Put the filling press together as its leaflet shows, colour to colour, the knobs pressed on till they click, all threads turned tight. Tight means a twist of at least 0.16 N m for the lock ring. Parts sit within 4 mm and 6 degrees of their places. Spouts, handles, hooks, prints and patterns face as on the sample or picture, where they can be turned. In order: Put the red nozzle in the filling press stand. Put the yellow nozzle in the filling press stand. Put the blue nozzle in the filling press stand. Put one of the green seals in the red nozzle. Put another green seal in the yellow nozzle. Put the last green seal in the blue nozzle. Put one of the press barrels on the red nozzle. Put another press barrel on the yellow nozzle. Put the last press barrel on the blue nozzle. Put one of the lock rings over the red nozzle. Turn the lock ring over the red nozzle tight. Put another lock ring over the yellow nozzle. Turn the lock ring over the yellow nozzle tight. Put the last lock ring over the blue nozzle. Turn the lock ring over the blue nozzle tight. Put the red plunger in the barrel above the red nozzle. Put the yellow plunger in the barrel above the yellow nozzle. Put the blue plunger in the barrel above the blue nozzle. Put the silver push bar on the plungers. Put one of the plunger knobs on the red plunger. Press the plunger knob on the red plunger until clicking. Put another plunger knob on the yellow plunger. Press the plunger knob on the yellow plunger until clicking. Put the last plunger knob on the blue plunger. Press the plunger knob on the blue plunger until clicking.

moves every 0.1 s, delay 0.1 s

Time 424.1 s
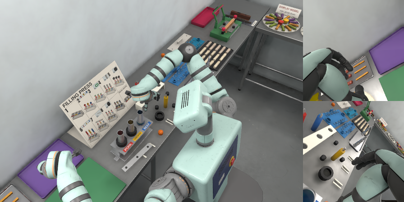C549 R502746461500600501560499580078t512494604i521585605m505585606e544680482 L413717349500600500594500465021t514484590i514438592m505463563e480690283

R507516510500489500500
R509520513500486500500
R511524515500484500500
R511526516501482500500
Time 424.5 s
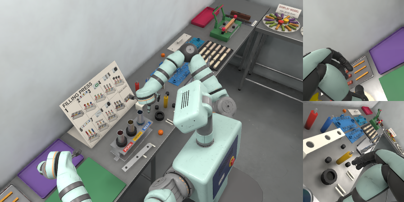C549 R505754465501600501544499590078t512494604i521585605m505585606e546683486 L413717349500600500594500465021t514484590i514438592m505463563e480690283

R511526515501482500500
R511526515500482500500
R511527516500482500500
R511526516500482501500
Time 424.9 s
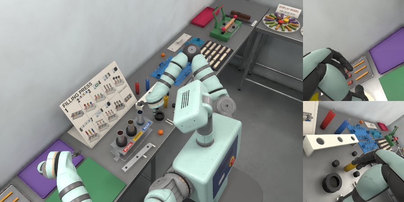C549 R509767472501600501518498598078t512494604i521585605m505585606e551688493 L413717349500600500594500465021t514484590i514438592m505463563e480690283

R510524515500484501500
R509521513501486500500
R508518511501488500500
R506514508500490500500
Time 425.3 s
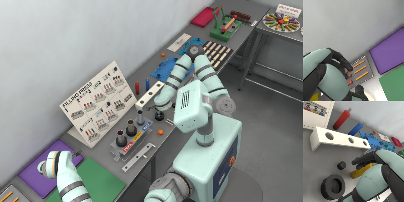C549 R513778479500600502494498600078t512494604i521585605m505585606e557694498 L414717349500600500594500465021t514484590i514438592m505463563e480690283

R505510506500492500500
R504507505500495500500
R503503503500497501500
R502500501500499501500
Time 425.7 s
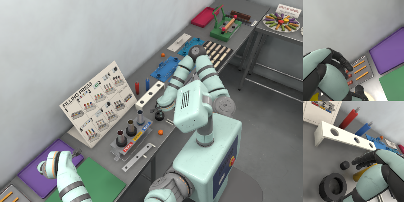C549 R514782481500600502483498599078t512494604i521585605m505585606e560696501 L413717349500600500594500465021t514484590i514438592m505463563e480690283

hold
hold
R501507500t500504500i499498500m500498500
R501517500t500509500i499492500m500493500
R501521500t500513500i500489500m500489500
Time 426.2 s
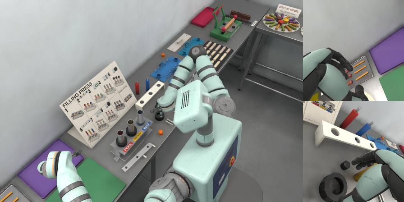C549 R514784481499600502483498599077t512495604i520584606m505585606e560698501 L414717349500600500594500465021t514484590i514438592m505463563e480690283

R501519500t500511500i500489500m500489500
R501514500500500500500t500505500i500496500m500495500
R501508500t500503500i500496500m500495500
R501503500t500504500i500500499m500499500
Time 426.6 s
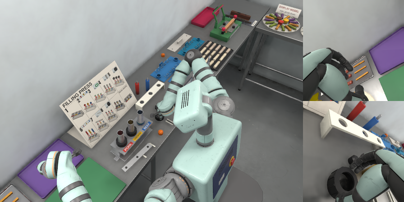C549 R514792481500600502483498599053t512507604i520572606m505573606e556703501 L413717349500600500594500465021t514484590i514438592m505463563e480690283

Rt501509500i500497500m500497499
Rt501515499i500495500m500495499
Ri499494500m500493499
R501498501t501514498i499492500m500492499
R501489501500498500500
